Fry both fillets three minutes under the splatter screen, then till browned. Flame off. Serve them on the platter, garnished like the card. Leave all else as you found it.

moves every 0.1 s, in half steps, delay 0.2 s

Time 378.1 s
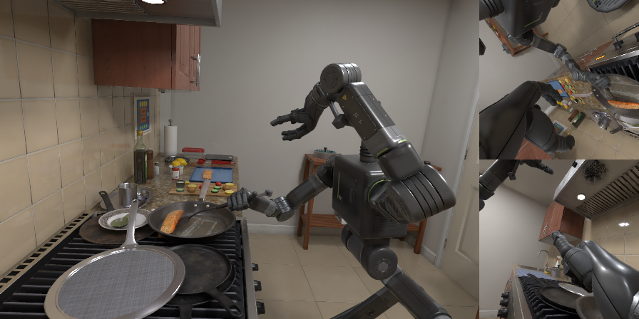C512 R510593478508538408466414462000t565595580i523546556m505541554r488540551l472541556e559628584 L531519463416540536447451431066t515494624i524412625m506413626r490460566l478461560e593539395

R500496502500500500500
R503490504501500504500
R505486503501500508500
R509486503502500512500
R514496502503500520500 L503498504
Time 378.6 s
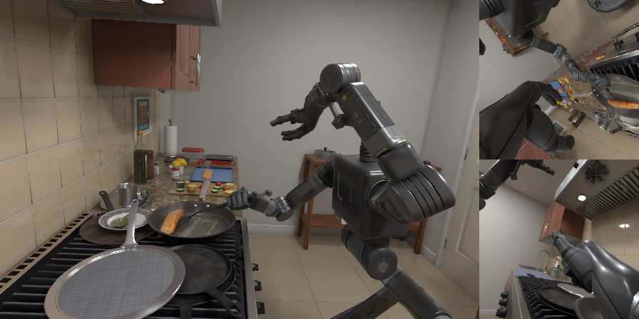C512 R510592478508538408468414461000t565595580i523547556m505541554r488539551l472540556e559628584 L530519463416541536447451431066t515494624i524412625m506413626r490460566l478461560e593540395

R520506501505500530500
R522514499506500536500
R524514498506500538500
R525516502506500540500l500501498e510510502
R524516510506500541500e512510510
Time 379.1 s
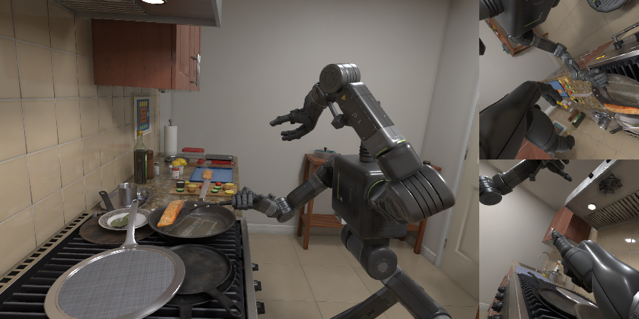C512 R513594478500542409485410459000t565595580i523547556m505541554r488539551l472540556e560629584 L530519463416541536447451431066t515494624i524412625m506413626r490460566l478461560e593540395

R519512531506502536500e514510526
R513504555504504526500e519508542
R505500572502506514500e521504555
R502494579501506508500
R500492579503506504500
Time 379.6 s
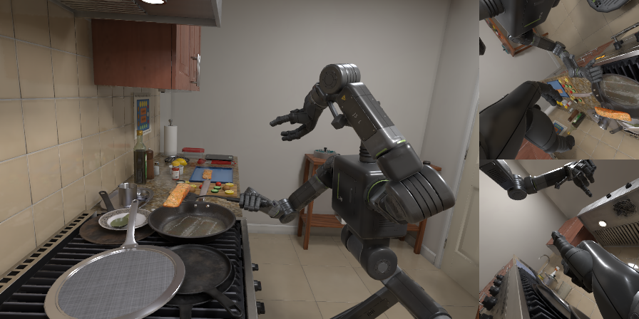C512 R517597484487543411507411456000t565595580i523547556m505541554r488539551l472540556e564632588 L530519463416541536447451431066t515494624i524412625m506413626r490460566l478461560e593540395

R500490579503506504500 L499498506
R500492579503506504500 L480498529500504500500
R502492581501506504500 L458498557500510500500
R501492583501506504500 L438498581500514500500
R499492583501506504500 L429498590500516500500e432474557
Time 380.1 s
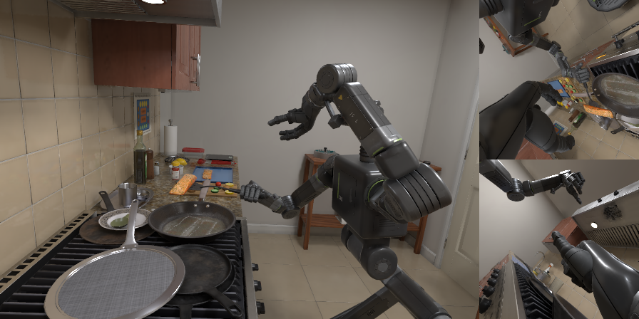C512 R516596503481544412505411455000t565595580i523547556m505541554r488539551l472540556e570632602 L528519466417541537446451431066t515494624i524412625m506413626r490460566l478461560e592539395

R498492579503506504500 L425498593500516502500e429474566
R500492579503506504500 L427498590500516502500e432476571
R500490579503506504500e532488550 L429498590500516502500e431480578
R500492579503506504500e533488545 L429498590500516502500e432482585
R500492579503506504500e533488541 L429498588500516502500e436486593
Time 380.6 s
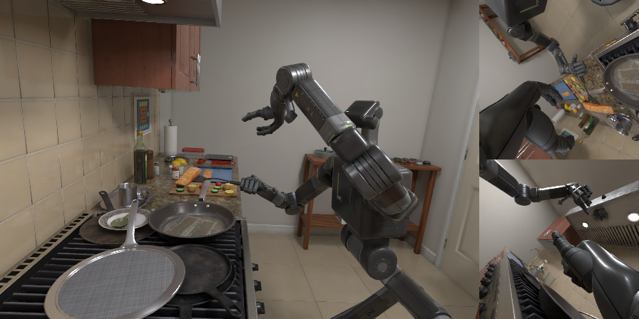C512 R516595523476544413503411454000t565595580i523547556m505541554r488539551l472540556e578632614 L510519488422541548437452439066t515494624i524412625m506413626r490460566l478461560e575533410

R500494577503506504500e532490537 L430498586500516502500e442488598
R500492567e525492530 L444500569500512500500
R500492551503504504500e518492522 L461498551500508502500
R502494526e510496513 L481498523500504502500
Re503498506 L497496505
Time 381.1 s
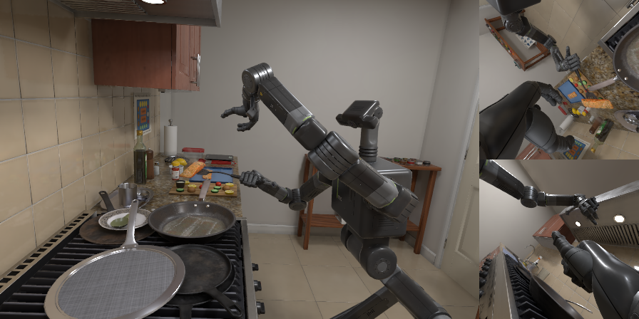C512 R515593542472544414501411454000t565595580i523547556m505541554r488539551l472540556e586629623 L494519509429541558430452448066t515494624i524412625m506413626r490460566l478461560e561530432

R504496497
hold
hold
hold
hold
